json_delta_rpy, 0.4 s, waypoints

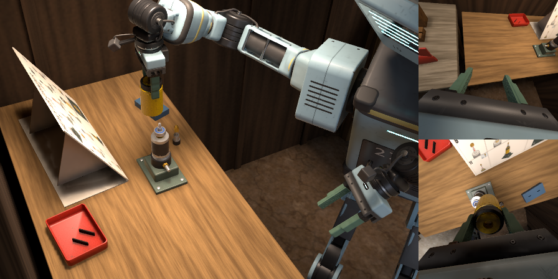R 225 -673 286, 0 0 -100, -63 -78 0, 59. L 343 -127 226, 45 -55 -70, -78 -63 -1, 68. Base. Camera 1080 -53 1078, -65 -34 -68, -49 87 4

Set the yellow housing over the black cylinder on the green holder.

{"right": {"position": {"x": 22.3, "y": 37.2, "z": -10.6}, "rotation": {"roll": -0.1, "pitch": 0.1, "yaw": 17.7}, "grip": 0.45}, "left": {"position": {"x": -0.1, "y": 0.2, "z": 0.1}}, "base": {"forward": -0.1, "left": 0.2, "turn_left": 0.0}}
